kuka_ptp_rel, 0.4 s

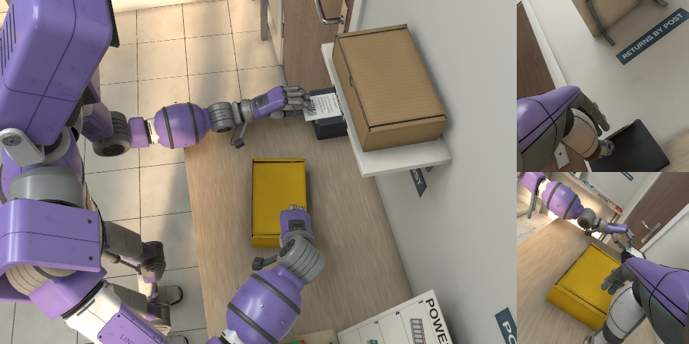R joints 58 44 -49 99 86 -67 -42, 450 -110 118, 2 6 -100, 18 98 6, 75, tips 15 2 125, 21 92 126, 4 92 126, -13 92 122. L joints 16 9 4 84 -13 14 21, 572 260 79, 88 1 -47, -47 0 -88, 15, tips 15 -33 124, 21 -63 126, 4 -62 125, -13 -62 121. Torso joints 511. Base. Camera 323 -522 1214, 7 47 -88, 98 -18 -2

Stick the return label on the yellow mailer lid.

R: GRIP(74.2)
L: GRIP(4.8)
L: SET_thumb({thumb_x -0.5, thumb_y -4.7, thumb_z 1.2})
L: SET_index({index_x 0.8, index_y 6.4, index_z 0.6})
L: SET_middle({middle_x 0.0, middle_y 6.5, middle_z 0.6})
L: SET_ring({ring_x 0.0, ring_y 8.3, ring_z 0.1})
